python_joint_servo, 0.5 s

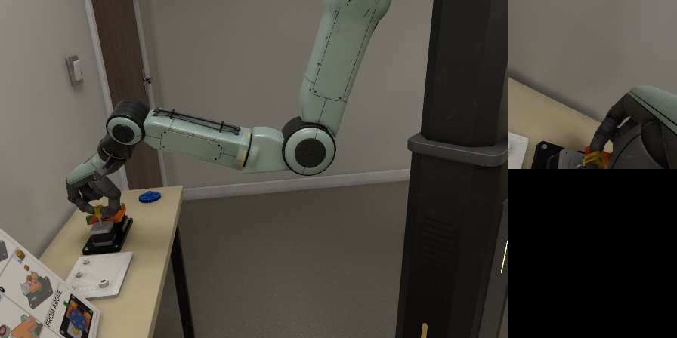R joints -47 11 97 -21 -71 16, 516 383 921, 14 -11 -98, 87 48 7, 6, tips 23 37 129, 25 71 131, 8 54 76, -13 52 67. Torso joints 750. Base. Camera -307 644 1313, 69 -62 -36, -68 -73 -6
arm.servo_j([-0.828, 0.191, 1.695, -0.360, -1.243, 0.277])
arm.gripper.move(0.006)
arm.move_thumb(0.023, 0.037, 0.129)
arm.move_index(0.025, 0.071, 0.131)
arm.move_middle(0.008, 0.054, 0.076)
arm.move_ring(-0.013, 0.052, 0.067)
torso.move(0.750)
base.move(0.000, 0.000, 0.000)

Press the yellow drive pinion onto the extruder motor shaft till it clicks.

arm.servo_j([-0.826, 0.193, 1.684, -0.362, -1.228, 0.273])
arm.gripper.move(0.000)
arm.move_thumb(0.023, 0.042, 0.127)
arm.move_index(0.025, 0.067, 0.129)
